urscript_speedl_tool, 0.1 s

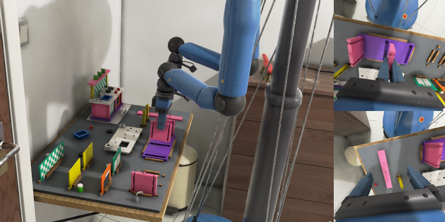R 69 620 1631, 0 100 0, -20 0 -98, 94. L 24 656 1356, -4 100 0, -18 -1 -98, 11. Base. Camera 1536, 3 40 92, 100 -7 0

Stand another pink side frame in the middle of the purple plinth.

speedl(in_tool([0.000, 0.000, 0.000, 0.00, 0.00, 0.00]), a=5) # right
rq_move(0) # right
speedl(in_tool([0.004, -0.027, 0.059, 0.00, 0.00, 0.00]), a=5) # left
rq_move(255) # left
set_base([0.000, 0.000, 0.00])
